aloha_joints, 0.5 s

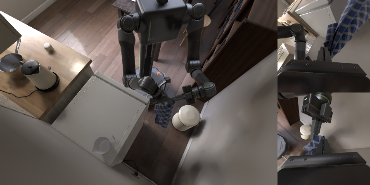R joints 47 13 102 53 -106 120, 605 -92 319, 34 63 -70, 90 1 44, 4. L joints 48 -2 78 67 -100 -29, 582 -57 275, -12 -88 -47, 91 9 -41, 3. Torso joints 800. Camera 836 -354 1103, -38 11 -92, 25 97 1
[0.844, -0.042, 1.354, 1.164, -1.744, -0.513, 0.02, 0.818, 0.227, 1.781, 0.930, -1.845, 2.090, 0.04, 0.800]

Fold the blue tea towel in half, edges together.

[0.844, -0.042, 1.354, 1.164, -1.744, -0.513, 0.00, 0.818, 0.226, 1.780, 0.929, -1.844, 2.090, 0.27, 0.800]
